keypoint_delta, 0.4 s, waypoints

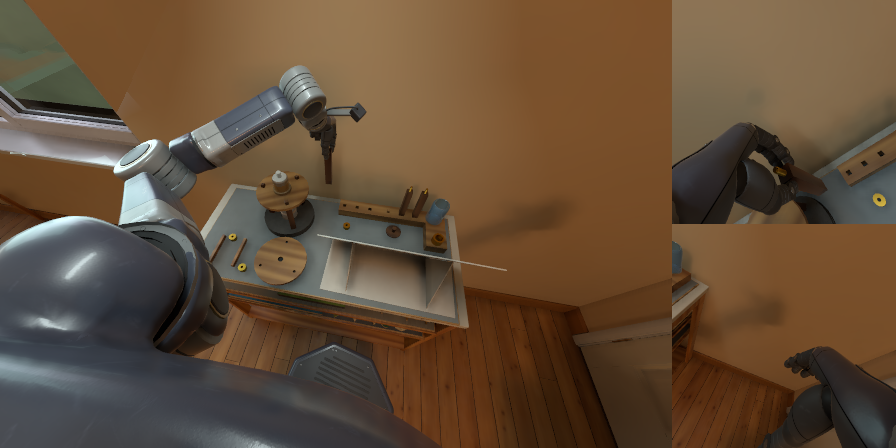R 666 424 34, 0 100 0, 39 0 92, 96, tips 15 -12 123, 21 106 124, 4 106 125, -13 107 122, -28 104 102. L -24 407 538, 0 100 0, -19 0 -98, 15, tips 15 -31 124, 23 -62 125, 6 -61 125, -10 -42 56, -22 -41 51. Base. Head 23 55. Camera 725, 0 82 57, 100 0 0

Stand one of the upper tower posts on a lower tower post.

R499500500501500500501500500 L369441504503500515497500485t501484494i499506497m500509496r500500500l501501501 B500500500
